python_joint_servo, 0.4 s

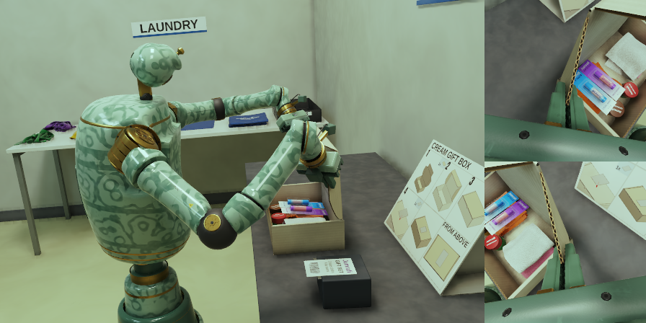R joints 56 38 -22 101 108 -110 16, 565 -217 221, 39 52 -76, 82 -57 3, 3. L joints 86 58 -70 101 115 -71 4, 565 216 225, 40 -53 -75, -82 -57 -2, 3. Torso joints 334. Base. Camera 347 -1405 638, -1 96 -27, 100 -1 -8
right.servo_j([0.975, 0.665, -0.383, 1.758, 1.883, -1.923, 0.288])
right.gripper.move(0.003)
left.servo_j([1.493, 1.012, -1.217, 1.756, 2.007, -1.245, 0.066])
left.gripper.move(0.003)
torso.move(0.334)
base.move(0.000, 0.000, 0.000)

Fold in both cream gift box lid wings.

right.servo_j([0.911, 0.688, -0.413, 1.959, 1.674, -1.864, 0.593])
right.gripper.move(0.005)
left.servo_j([1.525, 1.050, -1.292, 1.952, 1.711, -1.179, 0.514])
left.gripper.move(0.004)
torso.move(0.335)
